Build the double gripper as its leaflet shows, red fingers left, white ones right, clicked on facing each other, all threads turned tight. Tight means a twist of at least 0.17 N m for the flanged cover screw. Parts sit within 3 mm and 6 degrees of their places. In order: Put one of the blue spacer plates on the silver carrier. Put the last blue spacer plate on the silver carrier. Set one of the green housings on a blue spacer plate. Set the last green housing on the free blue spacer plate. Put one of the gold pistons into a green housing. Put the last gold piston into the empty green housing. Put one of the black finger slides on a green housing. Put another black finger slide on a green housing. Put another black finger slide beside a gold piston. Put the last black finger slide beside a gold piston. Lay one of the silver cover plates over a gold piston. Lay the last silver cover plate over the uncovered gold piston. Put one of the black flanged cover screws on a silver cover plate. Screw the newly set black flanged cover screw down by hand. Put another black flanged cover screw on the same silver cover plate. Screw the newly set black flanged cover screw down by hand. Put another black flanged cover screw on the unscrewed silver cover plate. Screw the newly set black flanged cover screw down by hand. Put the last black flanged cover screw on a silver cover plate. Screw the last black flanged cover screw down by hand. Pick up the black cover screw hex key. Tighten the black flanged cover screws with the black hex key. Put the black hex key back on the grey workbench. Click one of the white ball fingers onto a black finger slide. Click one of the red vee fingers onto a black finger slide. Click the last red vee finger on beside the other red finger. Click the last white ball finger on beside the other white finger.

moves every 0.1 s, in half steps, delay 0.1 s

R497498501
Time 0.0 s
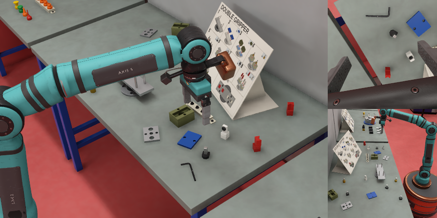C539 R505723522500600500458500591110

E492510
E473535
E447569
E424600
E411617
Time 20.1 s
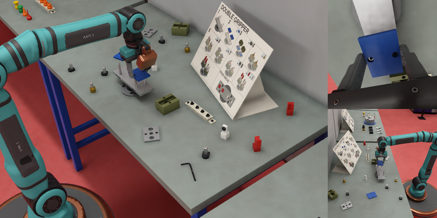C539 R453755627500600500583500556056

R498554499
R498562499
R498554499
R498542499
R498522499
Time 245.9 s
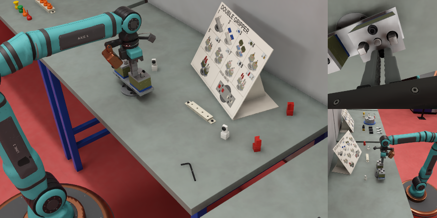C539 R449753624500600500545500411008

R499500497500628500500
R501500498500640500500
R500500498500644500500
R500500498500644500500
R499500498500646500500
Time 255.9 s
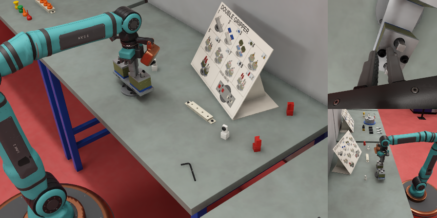C539 R449753624500600500530500595014

R498498498500350500500
R498498498500350500500
R498498499500350500500
R498498499500350500500
R499498499501350501500
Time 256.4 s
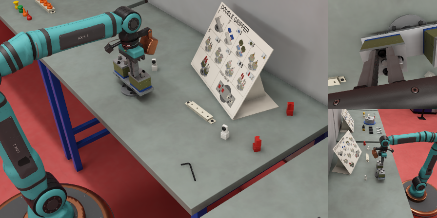C539 R449753624500600499432500574014

R499498498500350500500
R499498498500350500500
R500498498500350500500
R498498498500350500500
R498498500500350500500
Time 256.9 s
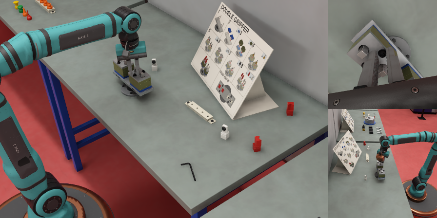C539 R449753624501600500402500478014

R498498499500350500500
R498498499500350500500
R499498499499378501500
R499498498498424501500
R500498500500466500500
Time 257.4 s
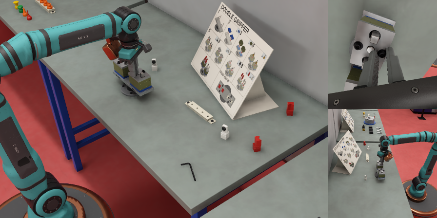C539 R449753624500600500468500405014

R498498500500490500500
R498498498
R498498498
R500498498500512500486
R500498498500552500500
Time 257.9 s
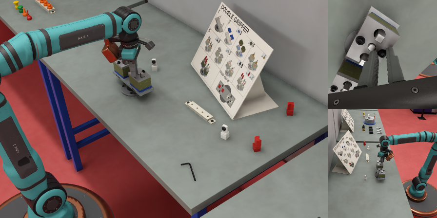C539 R449753624500600500483500402014

R500498498500596500500
R500498498500630500500
R499498498500644500500
R499498498500650500500
R499498499500650500500
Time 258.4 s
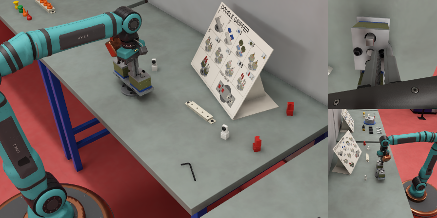C539 R449753624500600500429500429008

R498498499501650498500
R498498499501650498500
R498498498500650498500
R498498498500650500500
R499498498500650500500
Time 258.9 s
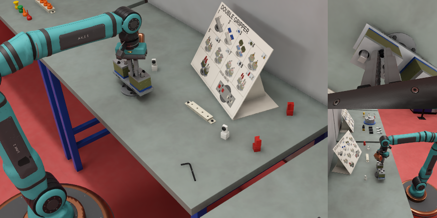C539 R449753624500600500403500526008

R499498498500650500500
R499498498500650500500
R498498499500650500500
R498498499498650499500
R499498498498650499500
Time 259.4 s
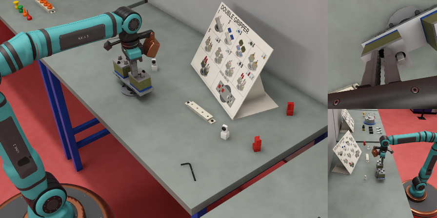C539 R449753624500600500474499596008

R498498498498650500500
R500498498500650500500
R499498498500652500500
R499498498500652500500
R499498499500650500500
